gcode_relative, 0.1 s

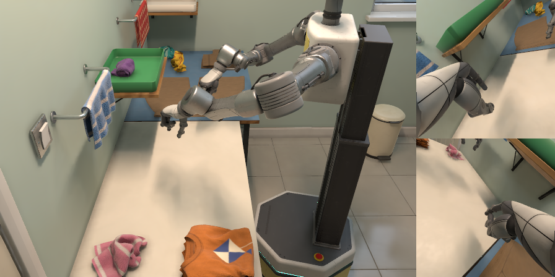R 528 -31 162, 0 0 -100, 71 70 0, 0, tips 27 85 102, 31 119 131, 5 43 70, -11 41 63. L 571 359 231, 12 -7 -99, -90 42 -14, 22, tips 14 -24 134, 16 -78 135, 7 -47 81, -11 -44 71. Base. Camera 167 1436 984, 20 -80 -57, -97 -24 -1

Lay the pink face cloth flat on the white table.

T1 M100 (thumb) -3.0 -12.0 12.0
T1 M100 (index) -4.9 -1.3 1.7
T1 M100 (middle) 0.9 0.2 2.2
T2 G91 G1 X0.0 Y0.0 Z0.0 A0.0 B0.0 C0.0 S21.7
